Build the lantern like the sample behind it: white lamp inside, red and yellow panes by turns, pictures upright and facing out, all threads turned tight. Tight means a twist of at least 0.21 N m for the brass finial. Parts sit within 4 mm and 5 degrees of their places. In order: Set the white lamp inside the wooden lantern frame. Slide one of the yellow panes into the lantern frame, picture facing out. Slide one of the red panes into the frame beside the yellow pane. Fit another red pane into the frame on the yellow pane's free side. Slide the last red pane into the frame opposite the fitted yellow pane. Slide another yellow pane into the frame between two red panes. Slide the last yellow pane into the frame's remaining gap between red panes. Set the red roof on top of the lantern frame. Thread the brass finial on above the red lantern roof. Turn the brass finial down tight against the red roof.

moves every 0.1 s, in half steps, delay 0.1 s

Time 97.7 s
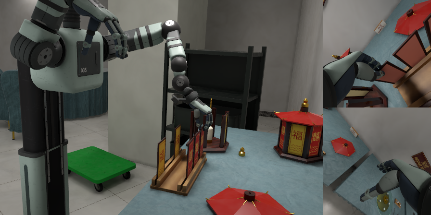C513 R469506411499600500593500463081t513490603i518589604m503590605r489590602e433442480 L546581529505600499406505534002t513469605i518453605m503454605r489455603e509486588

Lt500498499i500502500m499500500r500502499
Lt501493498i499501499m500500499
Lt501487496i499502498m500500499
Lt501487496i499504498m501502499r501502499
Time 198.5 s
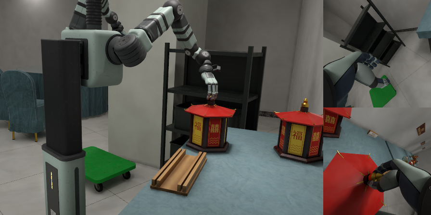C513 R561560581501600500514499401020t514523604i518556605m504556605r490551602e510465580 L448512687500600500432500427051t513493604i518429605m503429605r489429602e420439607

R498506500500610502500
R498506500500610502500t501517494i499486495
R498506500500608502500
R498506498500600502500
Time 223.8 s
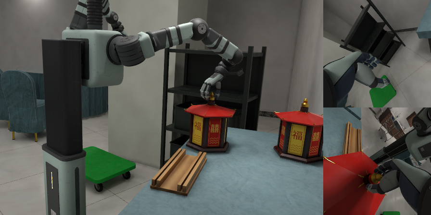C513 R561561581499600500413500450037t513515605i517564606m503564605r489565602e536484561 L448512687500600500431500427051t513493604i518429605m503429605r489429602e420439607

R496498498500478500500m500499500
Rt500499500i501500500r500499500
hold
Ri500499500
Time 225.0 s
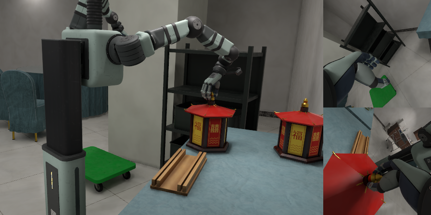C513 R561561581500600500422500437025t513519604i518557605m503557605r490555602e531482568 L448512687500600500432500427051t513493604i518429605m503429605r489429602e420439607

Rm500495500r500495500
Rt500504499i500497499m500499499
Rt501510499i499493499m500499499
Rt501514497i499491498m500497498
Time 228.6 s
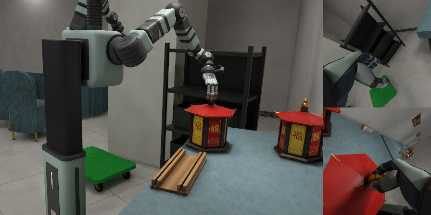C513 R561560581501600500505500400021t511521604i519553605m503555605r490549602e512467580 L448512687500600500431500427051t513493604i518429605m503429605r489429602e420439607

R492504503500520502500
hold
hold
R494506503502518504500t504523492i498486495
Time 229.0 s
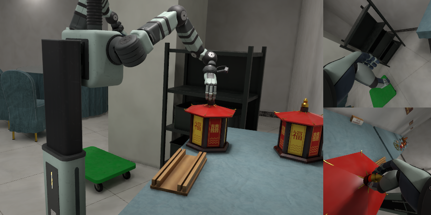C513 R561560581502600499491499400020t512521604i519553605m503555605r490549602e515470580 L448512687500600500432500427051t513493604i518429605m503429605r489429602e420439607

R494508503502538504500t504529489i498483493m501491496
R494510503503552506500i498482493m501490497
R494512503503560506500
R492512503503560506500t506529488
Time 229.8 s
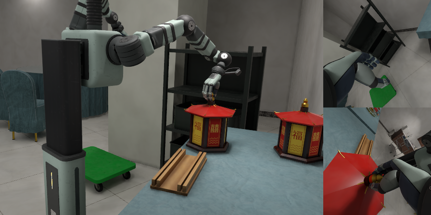C513 R561561580500600500426500432020t506521603i518552605m504555606r490549602e524480577 L448512687500600500431500427051t513493604i518429605m503429605r489429602e420439607

R492508503502542502500
R494508503502538504500t515530488m500491497
R494508505502536504500
R492508505502532502500t520530488m500490497e521510473
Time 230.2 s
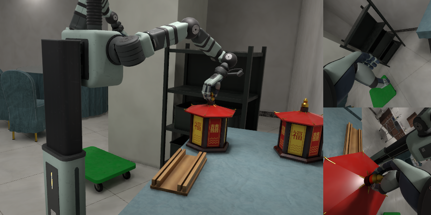C513 R561561580500600500410500457018t502522603i518551605m504555605r490549602e529483573 L448512686500600500432500427051t513493604i518429605m503429605r489429602e420439607

R492508505502528502500e521504469
R494508505502522502500t523531488
R496508504502518502500t524531487
R496508504502514502500
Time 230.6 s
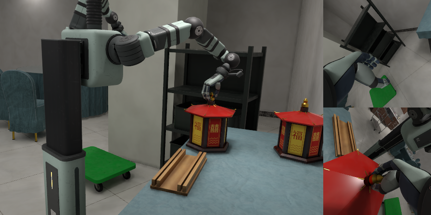C513 R560561580500600500403500474018t501522603i518550605m504554605r490549602e532483567 L448512686500600500431500427051t513493604i518429605m503429605r489429602e420439607

R496508504504512502500
hold
hold
Rt516525492i498488495m499493497
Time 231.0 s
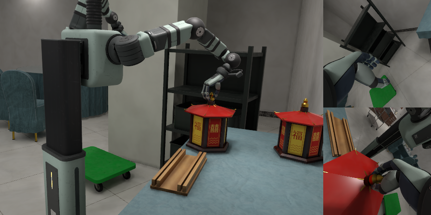C513 R560561580500600501402500479017t501522603i519550605m504554605r490549602e533484565 L448512687500600500432500427051t513493604i518429605m503429605r489429602e420439607

Rt508508499i499496499m500497499
Rt501500500i500501500m500501500
Rt501499500r500501500
Rt502499500i500501500r500502500
Ri500501500m500502501
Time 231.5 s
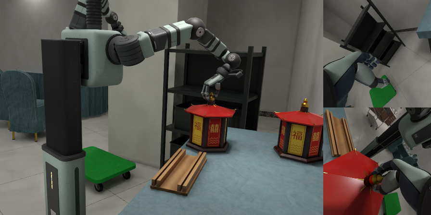C513 R560562580500600500402500480020t499521602i519552605m504554604r490549602e534484565 L448512687500600500431500427051t513493604i518429605m503429605r489429602e420439607

R498504504502500500500t503497500i500503500m500505501r500504500
Rt507494501i500509500m500510501r500509500
Rt511491502i500514500m499514501r500513500
Rt510491502i499516500m499511501r500511500
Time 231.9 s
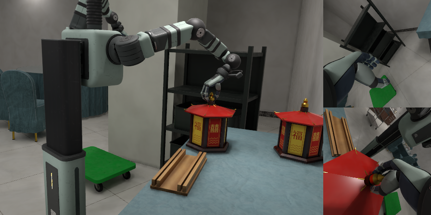C513 R560562581500600500402500481031t503516603i519558605m505561605r489556602e534484565 L448512687500600500432500427051t513493604i518429605m503429605r489429602e420439607

Ri499510500m499507500r500511500
R494498501i499504500m500502500r500508500
hold
Rt501500500
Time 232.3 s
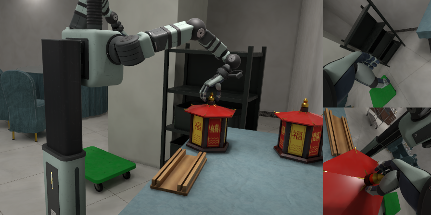C513 R560562581500600501402500481049t511508604i518570605m504570605r489569602e534484565 L448512687500600500432500427051t513493604i518429605m503429605r489429602e420439607

hold
R496492498
R496482498
R496464498
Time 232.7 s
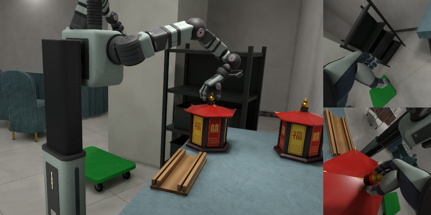C513 R560561581499600501402500481049t512509604i518570605m504570605r489570602e534484565 L448512687500600500432500427051t513493604i518429605m503429605r489429602e420439607

R496446498
R492428497500496500500
R481418492498490500500
R453428479498468500500
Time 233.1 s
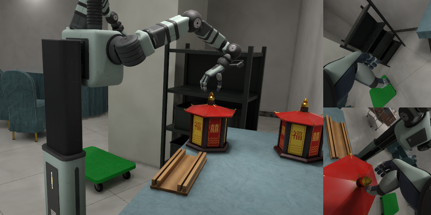C513 R560548581500600501402500479049t512509604i518570605m504570605r489570602e529476566 L448512687500600500432500427051t513493604i518429605m503429605r489429602e420439607

R426442464500444500500
R410456454500430500500
R410464454500430498500e435418459
R427474462500442500500
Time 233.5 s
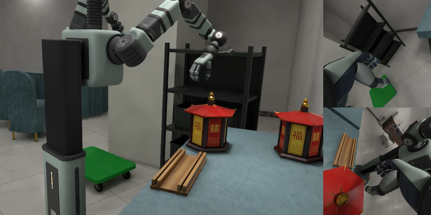C513 R544537573499600501420500440049t512509604i518570605m504570605r489570602e518458562 L448512687500600500432500427051t513493604i518429605m503429605r489429602e420439607

R449484474500460500500
R474494487498480500500
hold
hold
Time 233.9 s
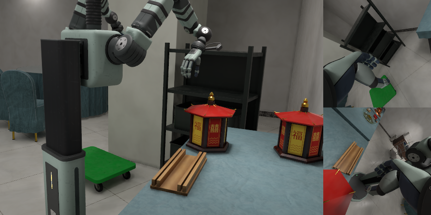C513 R535533568499600501437500422049t512509604i518570605m504570605r489570602e508448556 L448512687500600500432500427051t513493604i518429605m503429605r489429602e420439607

hold
hold
hold
hold
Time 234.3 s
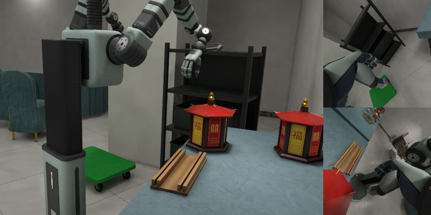C513 R536534568499600500437500422049t512509604i518570605m504570605r489570602e508448556 L448512687500600500431500427051t513493604i518429605m503429605r489429602e420439607

hold
hold
hold
hold
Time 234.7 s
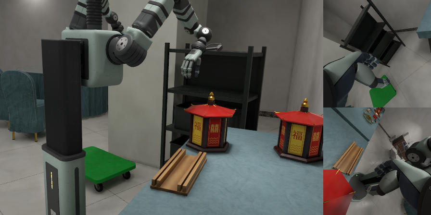C513 R536534568499600500437500422049t512509604i518570605m504570605r489570602e508448556 L448512687500600500432500427051t513493604i518429605m503429605r489429602e420439607

hold
hold
hold
hold
hold
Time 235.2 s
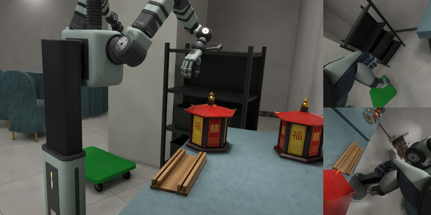C513 R536534568499600500437500422049t512509604i518570605m504570605r489570602e508448556 L448512687500600500432500427051t513493604i518429605m503429605r489429602e420439607

hold
hold
hold
hold
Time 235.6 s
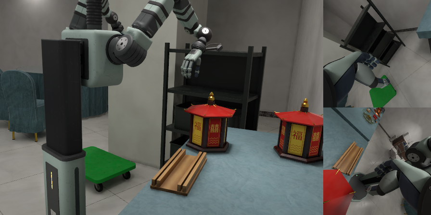C513 R536534568499600500437500422049t512509604i518570605m504570605r489570602e508448556 L448512687500600500432500427051t513493604i518429605m503429605r489429602e420439607

done
